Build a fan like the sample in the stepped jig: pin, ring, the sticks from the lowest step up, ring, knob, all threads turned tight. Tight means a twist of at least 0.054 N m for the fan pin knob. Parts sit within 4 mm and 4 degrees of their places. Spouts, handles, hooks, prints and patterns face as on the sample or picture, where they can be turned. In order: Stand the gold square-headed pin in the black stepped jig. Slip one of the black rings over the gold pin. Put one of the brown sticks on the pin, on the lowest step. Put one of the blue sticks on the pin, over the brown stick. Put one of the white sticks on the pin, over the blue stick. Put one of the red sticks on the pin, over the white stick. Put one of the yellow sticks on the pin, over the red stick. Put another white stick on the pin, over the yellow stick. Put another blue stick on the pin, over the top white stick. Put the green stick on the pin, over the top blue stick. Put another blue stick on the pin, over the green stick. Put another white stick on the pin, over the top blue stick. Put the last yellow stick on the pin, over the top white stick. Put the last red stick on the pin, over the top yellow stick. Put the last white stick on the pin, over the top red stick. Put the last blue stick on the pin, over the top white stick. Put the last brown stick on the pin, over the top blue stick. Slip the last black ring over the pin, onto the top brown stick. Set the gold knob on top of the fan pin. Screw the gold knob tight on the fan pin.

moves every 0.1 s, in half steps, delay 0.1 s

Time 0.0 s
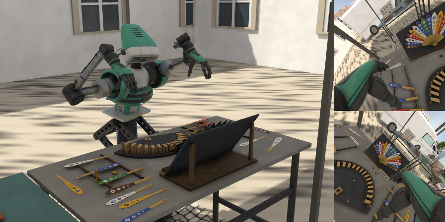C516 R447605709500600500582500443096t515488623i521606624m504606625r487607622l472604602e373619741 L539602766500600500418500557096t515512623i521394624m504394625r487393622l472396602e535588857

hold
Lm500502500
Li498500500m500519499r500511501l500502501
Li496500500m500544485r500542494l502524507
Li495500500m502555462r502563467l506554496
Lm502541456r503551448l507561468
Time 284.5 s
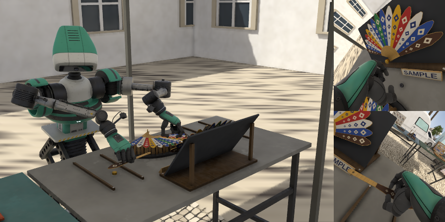C516 R455666630511599509573498431009t518529606i518562609m506544569r490541561l479540555e350593637 L502660678500600500401500517017t517476606i517430608m507457574r490459566l479461559e491619767

R502500638501490502500
R502502638502488501500
R502502636502488499500e538484519
R502502636502488499500e548484524
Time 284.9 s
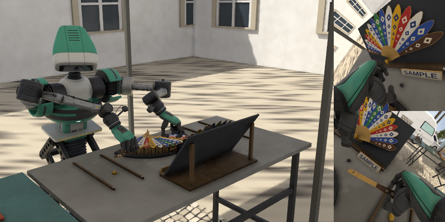C516 R456666658510599510578498437009t518529606i518562609m506544569r490541561l479540555e356590639 L502660678500600500401500517017t517476606i517430608m507457574r490459566l479461559e491619767

R500502637500490500500e556484530
R500500637500490500500
R502500636500488500500
R502500636502488501500e568498544
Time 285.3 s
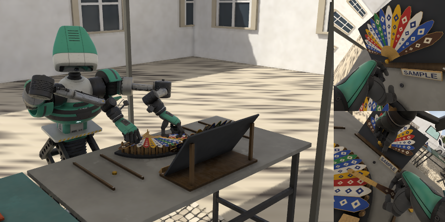C516 R456666686510599510582498443009t518529606i518562609m506544569r490541561l479540555e368588646 L502660678500600500401500517017t517476606i517430608m507457574r490459566l479461559e491619767

R503502632502490501500e570496551
R501502620500490500500e564498553
R501500603500492500500e555500551
R500502577502494499500e539506535
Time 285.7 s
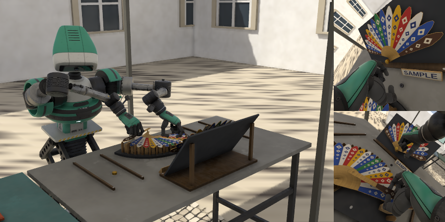C516 R457667712509599512586498449009t518529606i518562609m506544569r490541561l479540555e382587657 L502660678500600500401500517017t517476606i517430608m507457574r490459566l479461559e491619767

R501498549502496499500e526516520
R501500525e511514503
Re504508501
R500498500
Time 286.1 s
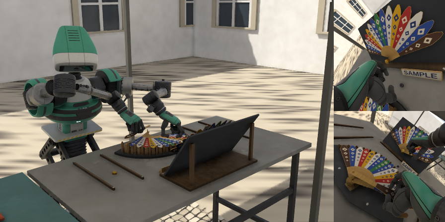C516 R457667718509599512587499450009t518529606i518562609m506544569r490541561l479540555e385589659 L502660678500600500401500517017t517476606i517430608m507457574r490459566l479461559e491619767

hold
hold
hold
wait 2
R496506501e500510494 L500526500
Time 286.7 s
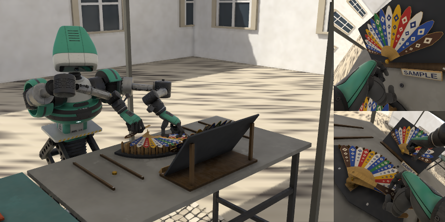C516 R457666718509599513587499450009t518529606i518562609m506544569r490541561l479540555e385589659 L502660678500600500401500517017t517476606i517430608m507457574r490459566l479461559e491620767

R492514502e504522491 L500556500
R490516503498500499500e504526491 L500586500e499516502
R492514502e504524493 L501594502e496530501
R496510501 L501576502e496530501
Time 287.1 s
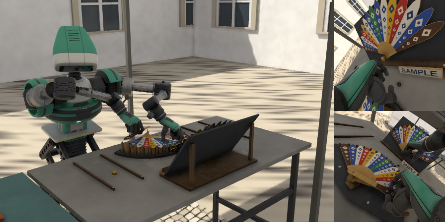C516 R456669719509599512587498450009t518529606i518562609m506544569r490541561l479540555e386594658 L502673678500600501401500517017t517476606i517430608m507457574r490459566l479461559e490624768

R498510501 L498556501
R501508502e504514499 L500526500
R502506501e503520495
R500504500e499524490
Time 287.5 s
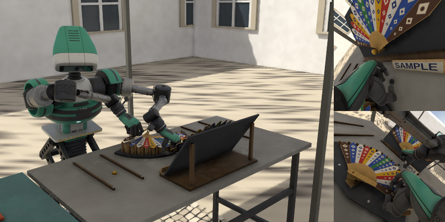C516 R456671719509599512587498450009t518529606i518562609m506544569r490541561l479540555e386597657 L502682678500600500401500517017t517476606i517430608m507457574r490459566l479461559e490627768

R497504497e497522488
R498502501
R499502504
R503502503
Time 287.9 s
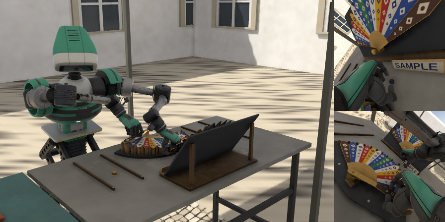C516 R456672719509599512587498450009t518529606i518562609m506544569r490541561l479540555e386600656 L502682678500600500401500517017t517476606i517430608m507457574r490459566l479461559e490627768

R504502499
R501502498
R498500499
hold
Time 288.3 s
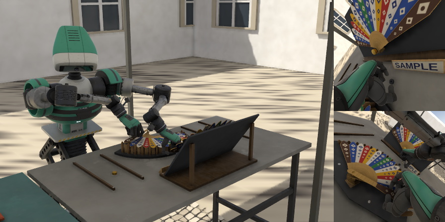C516 R456672719509599512587498450009t518529606i518562609m506544569r490541561l479540555e386600656 L502682678500600500401500517017t517476606i517430608m507457574r490459566l479461559e490627768

hold
hold
R498504501502500499500 L507514504
R496508501503498497500 L513528509
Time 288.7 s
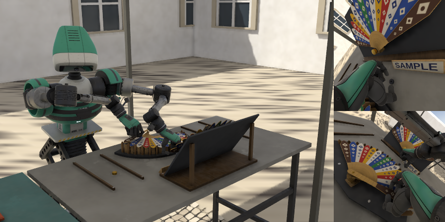C516 R456672719509599512587498450009t518529606i518562609m506544569r490541561l479540555e386600656 L502682678500600500401500517017t517476606i517430608m507457574r490459566l479461559e490627768

R496510501505498496500 L513536509
R498508501506498498500 L510532506
L505526505
R498502501 L505518505
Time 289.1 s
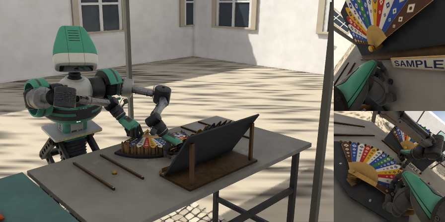C516 R456674719511598515587498451009t518529606i518562609m506544569r490541561l479540555e385602654 L505689680499600500401499517017t517476606i517430608m507457574r490459566l479461559e490630769

L503508503
L501504502
hold
hold
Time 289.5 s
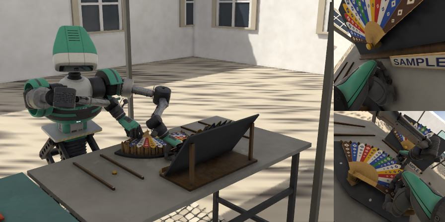C516 R455675719510598515587498451009t518529606i518562609m506544569r490541561l479540555e385602654 L505691680500600500401500517017t517476606i517431607m507457574r490459566l479461559e489630769

hold
R500500500t500501500i500498499
R500502500t501500500i500499500
Rt500499500i500501500
R500498500t500498500i500502500
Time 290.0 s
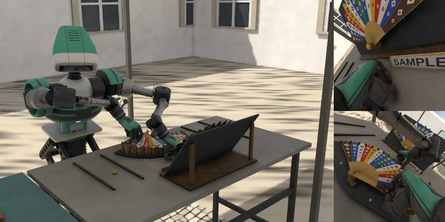C516 R455675719510598515587498451009t518529607i518562609m506544569r490541561l479540555e385602654 L505691680500600500401500517017t517476606i517431607m507457574r490459566l479461559e489630769

R500482500t499497500i500503500
R500462500496500501500t499495500i499506499m500500501r500500501l500500501
R502446501488500508500i499506499m500500503r500500502l500500502
R503442503479500514500t499498500i499504499m500499504
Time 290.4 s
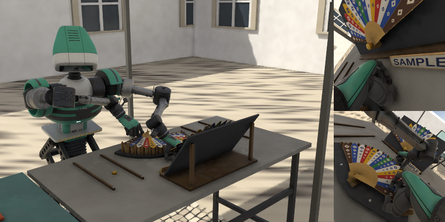C516 R455670719510599513587498451016t517525606i518567608m506544569r490541561l479540556e385599655 L505691680500600500401500517017t517476606i517431607m507457574r490459566l479461559e489630769

R504458505479500514500m500499504r500500502l500500502e520482530 Li500499501
R503476503482500511500r500500502e518502520
hold
Rr500500502l500500501
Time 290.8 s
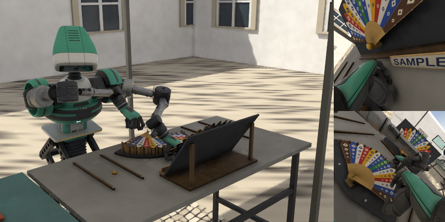C516 R456662719501600500587500451018t517524606i517570608m506543573r490541564l478540558e389597660 L505691680500600500401500517017t517476606i517431607m507457574r490459566l479461559e489630769

hold
Rr500499501l500499501
Li499499501
Rt501498504i500503506m499500505
Rt501489513i501515515m499505522
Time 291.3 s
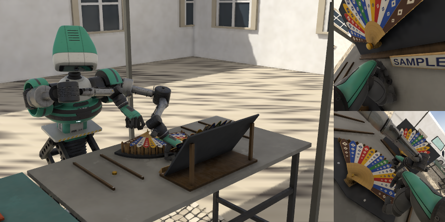C516 R456662719501600500587500451019t517523607i517571609m506543575r490540566l478539559e389597660 L505691680500600500401500517017t517476606i517431607m507457574r490459566l479461559e489630769

Rt500476517i502527516m498527543
Rt499469512i506527510m500552545
Ri506519502m499555527l501500500
Rt498488499m502535507
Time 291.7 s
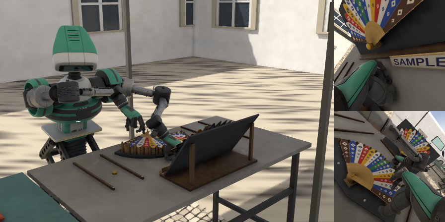C516 R456662719501600500587499451088t516493624i522603625m505589626r490540566l478539559e389597660 L505691680500600500401500517017t517476606i517431607m507457574r490459566l479461559e489630769

Rt499495499i502503499m502517500
hold
Li500499502
R496496493498498501500t500509501i500495500m500493499 Lt500495500i500504501
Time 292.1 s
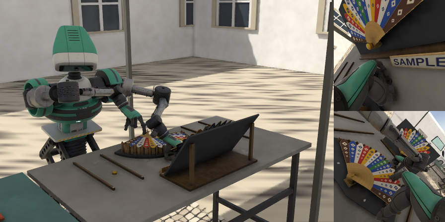C516 R456662719501600500587499451096t515488623i523604625m507606626r490540566l479539559e389597660 L505691680500600500401500517017t517476606i517431607m507457574r490459566l479461559e489630769

R486488473498496501500t500515501i500490500m500489499e480516470 L500504500i500505500
R474484443500490500500t500515501i500490500m500489500e450524439
R460488407502486501500t499512500m500488500e415518415 Lt500498500i500505500
R450494383500482500500t499513500i500493499m500487500e384508407 Li500504501
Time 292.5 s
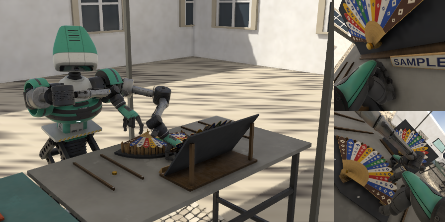C516 R451660708500600500590499457073t515504624i523592626m507593625r490540566l479539559e379600649 L505691680500600500401500517010t517471606i518436607m507457574r490459566l479461559e489630769

R443500375500480500500t500514500i500490500m500488500e365508414 Lt500498500i500504501
R444500376500478500500t500513500i500489500m500488500e357510431 Lt501497500i501504500
R446498376501480502500t500510500i500488500m500488500e353514447 Lt501496500i501505500
R446498376501480502500t500502500i500488500m500493500e351516464
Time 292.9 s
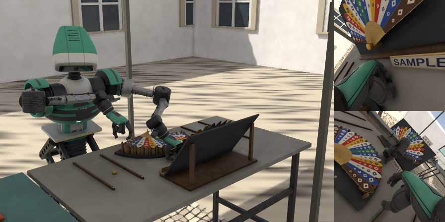C516 R439660682500600500596500471043t515520624i523579626m507576625r490540566l479539559e350602634 L505691680500600500401500517005t517469606i518440607m507457574r490459566l479461559e489630769

R445498374500480500500t500502500i500495500m500495500e356518481 Lt500500499i500501499
R443496375500480500500t500498500i500498500m499500500e364518496 L498494501t500499499m500500497r500500498l500500498
R440500378500480500500t500504499i500499499m500498499r500500499l500500499e374518507 L498472501t500498499i500502499r500500497
R436498380500480500500t500501500i500498500m500499500r499500500l500500501 L498436499m500500497l500500497
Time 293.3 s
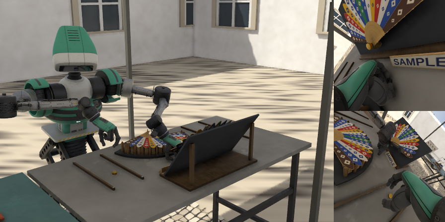C516 R426660657500600500599500485037t515521624i523573625m506573625r490540566l479539559e322606633 L505689680500600500401499517005t518468606i518440607m507456572r490459564l479461558e490629770

R433496382498478499500t500502500l500500501 L495398497499502498500m500500497r499500497
R427500383498478501500t500503500i500498500m500499500r500501498l500500499 L477390492500510500500l500499498e506460498
R422500387498478501500t500501500i500499500m500500501r500501500l501500500 L444402478500524500500t500498499i500503499r500499498e504462491
R418498390500478500500m500499500r500500501l501500500 L411432464502540499500e501474481
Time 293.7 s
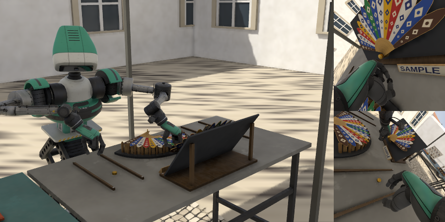C516 R411660633500600500600500500032t515524624i523571625m506571625r490540565l479539559e303610638 L500669678500600500403500524004t518468607i518440608m507456569r490459561l478460556e491622769

R415498393500476500500t500499500l500500501 L388462456502550499500e499490473
R412500396498476501500 L382484453501554502500e497498468
R409500400498476501500 L379490452501554502500e494500462
R405500403498478501500 L379490452501554502500e492500456
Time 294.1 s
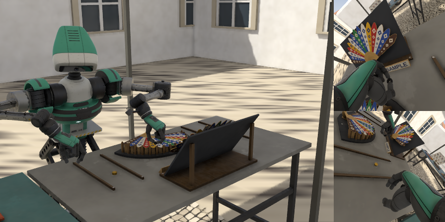C516 R393660612501600500599499516033t515523624i523571625m506571625r490540566l479539560e294613643 L476664669500600501418500558004t518468607i518440608m507456569r490459561l479460555e490621763

R401498404498478501500 L377490451498554501500e488498449
R401500404499476502500 L377492453500554500500
R403498402499476502500 L379490452501554502500
R409500409501478502500 L387492456501552502500
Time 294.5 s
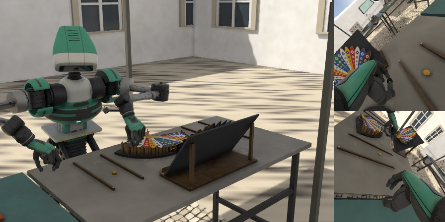C516 R372659593501600500595499531033t515523624i523571625m506571625r490540566l479539560e294613643 L451662660501600501446500584004t518468607i518440608m507456569r490459561l479460555e487621751

R418500421499480502500 L402494460499546502500e478498448
R435498437499484502500 L421492470498536501500
R454498454499488502500 L445494480498524501500
R474500472 L468498488501514502500
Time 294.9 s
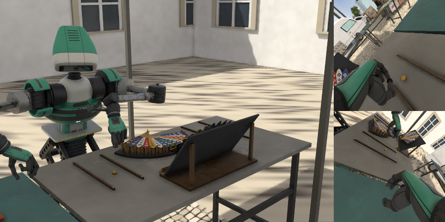C516 R357659579501600500591499542033t515523624i523571625m506571625r490540566l479539560e300613639 L434660653501600500471500596004t518468607i518440608m507456569r490459561l479460555e483620742

R489500489 L488498495501506502500
L498498499
hold
hold
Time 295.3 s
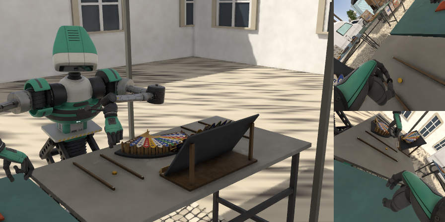C516 R356659578500600500590500543033t515523624i523571625m506571625r490540566l479539560e301613639 L432660652500600500473500596004t518468607i518440608m507456569r490459561l479460555e482620741

B499502502
B495508510
B488516522
B481525534
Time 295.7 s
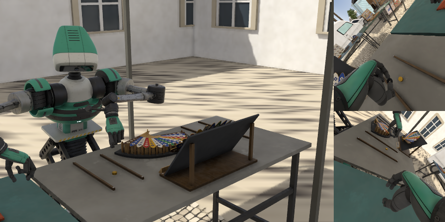C516 R361660580500600500589500545033t515523624i523571625m506571625r490540566l479539560e306613641 L436661657500600501470499596004t518468607i518440608m507456569r490459561l479460555e483620748

B474533545
B470539553
B466543559
B465544562
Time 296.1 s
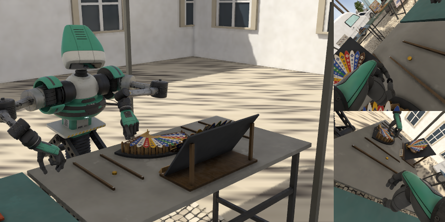C516 R390659601500600500582500558033t515523624i523571625m506571625r490540566l479539560e326613652 L452660688500600500457500590004t518468607i518440608m507456569r490459561l479460555e486620783

B464544563
R498498501 B465543561
B468540556
B473535548
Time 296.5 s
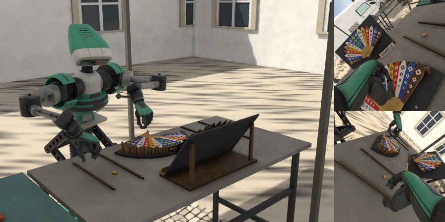C516 R419659630500600500571500571033t515523624i523571625m506571625r490540566l479539560e347613669 L466660726500600500442500581004t518468607i518440608m507456569r490459561l479460555e482620826

B479527538
B486519527
B493510515
hold
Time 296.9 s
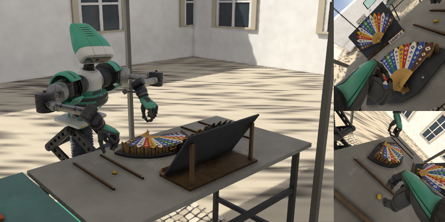C516 R432659646500600499564501577033t515523624i523571625m506571625r490540566l479539560e357613678 L470660746500600500435500576004t518468607i518440608m507456569r490459561l479460555e478621847

hold
hold
hold
hold
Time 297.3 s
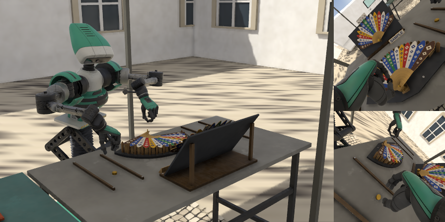C516 R432660645500600500564500577033t515523624i523571625m506571625r490540566l479539560e357613678 L470660745500600500435499576004t518468607i518440608m507456569r490459561l479460555e478620846

R499520504 L499516504
R499546502 L497534505
R499568502 L497540505
R501572504 L499532504
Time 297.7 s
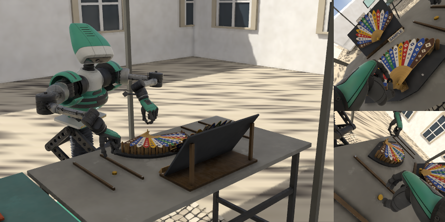C516 R432667646500600500564500577033t515523624i523571625m506571625r490540566l479539560e356615678 L470665746500600500435500576004t518468607i518440608m507456569r490459561l479460555e478623847

R499560504 L499518504
R499542502
R501520502
hold
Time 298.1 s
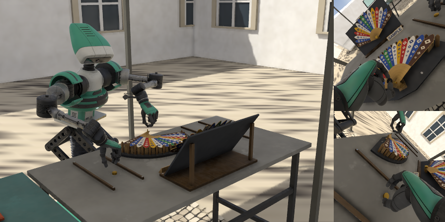C516 R432677646500600500564500577033t515523624i523571625m506571625r490540566l479539560e357618678 L470668746500600500435500576004t518468607i518440608m507456569r490459561l479460555e478624848

hold
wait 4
R499498498 L499500498
hold
hold
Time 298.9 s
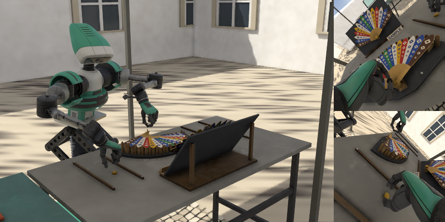C516 R432677646500600500564500577033t515523624i523571625m506571625r490540566l479539560e357618678 L470668746500600500435500576004t518468607i518440608m507456569r490459561l479460555e478624848

hold
R509512495
R520526490
R520534490
R514532492500498500500
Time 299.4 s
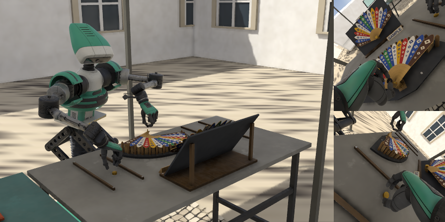C516 R434680645500600500564500577033t515523624i523571625m506571625r490540566l479539560e362620678 L469668746500600500435500576004t518468607i518440608m507456569r490459561l479460555e478624848

R507526496
R506518500 L498498501
R502510501
hold
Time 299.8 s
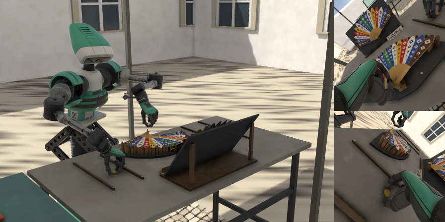C516 R436685644500600500564500577033t515523624i523571625m506571625r490540566l479539560e365622679 L469668746500600500435500576004t518468607i518440608m507456569r490459561l479460555e478624848

R500500500
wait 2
L498506499498500499500
L494514500495500497500
L492518500495500495500
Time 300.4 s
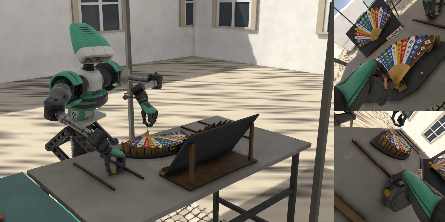C516 R436685644500600500564500577033t515523624i523571625m506571625r490540566l479539560e365622679 L469669746500600499435501576004t518468607i518440608m507456569r490459561l479460555e478625848

L494516500
L498512501497500497500
L502508499
L504506501
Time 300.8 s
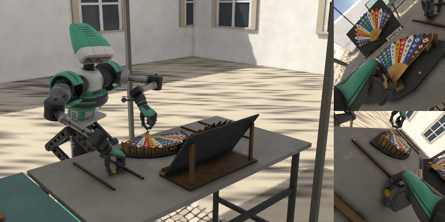C516 R436686644500600500564500577033t515523624i523571625m506571625r490540566l479539560e365622679 L468672746503600497435504576004t518468607i518440608m507456569r490459561l479460555e477627849

L504506501
L502508499
L498508501
L498508501
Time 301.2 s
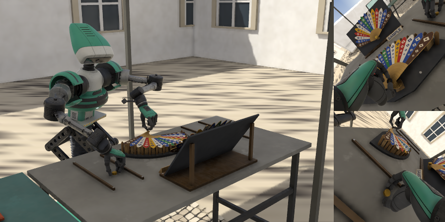C516 R436685644500600500564500577033t515523624i523571625m506571625r490540566l479539560e365622679 L469673745503600496435505576004t518468607i518440608m507456569r490459561l479460555e477628849

L498506501
L500504500
hold
hold
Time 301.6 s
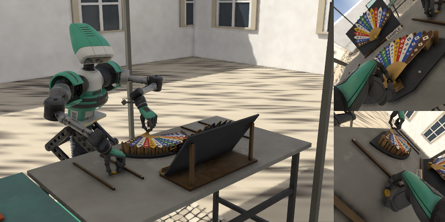C516 R436685644500600500564500577033t515523624i523571625m506571625r490540566l479539560e365622679 L469674746503600496435505576004t518468607i518440608m507456569r490459561l479460555e477628849

hold
hold
L500502500
L500504500
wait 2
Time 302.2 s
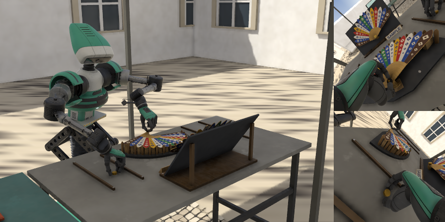C516 R436685644500600500564500577033t515523624i523571625m506571625r490540566l479539560e365622679 L469675746503600496435505576004t518468607i518440608m507456569r490459561l479460555e477629849

hold
R501502502t500504500i500495500m500495500 L500502500t499499499i500502499
R502504501 Lt501500500i500501500
Rt500504500i500495500 L500502500t500501500i500499500
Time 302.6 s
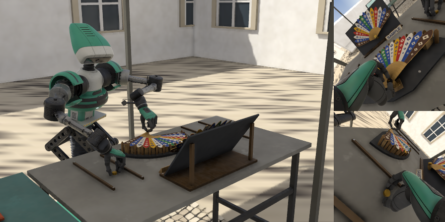C516 R437685644500600500564500577027t515525624i523568626m506567625r490540566l479539560e365622679 L469675746503600496435505576004t517468607i518440608m507456569r490459561l479460555e477629849

Rt500504500i500494500m500495500 L500498500t500502500i500498500
Rt500504500i500494500 L501478502t500503500i500497500e502484501
Rt500504500 L503456510t499505500i499494500m500500501r500500501l500500501e505472509
Rt500499500i500497499m500499500 L515444541501500502500t499506500i499492500m500500503r500501503l500500502
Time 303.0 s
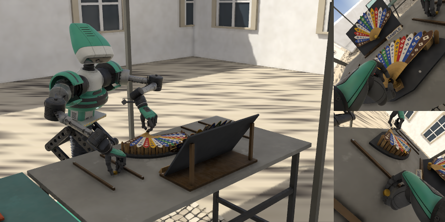C516 R437685644500600500564500577019t515529624i524564626m506563625r490540566l479539560e366622679 L469671746503600496435505576009t518471607i518437608m507456569r490459561l479460555e478626850

Rt501510497i499493498m500495498r500500499l500500499 L529450577502500501500m500500504r500502503l500501503
Rt502520493i498488496m499490496r500500497l501500497 L541464605502500501500m500500504r500501503
Rt503526490i498486495m499487494 L544480617502500501500
Rr500500497l501501497 L547488620503500503500r500500502l501500501e464482628
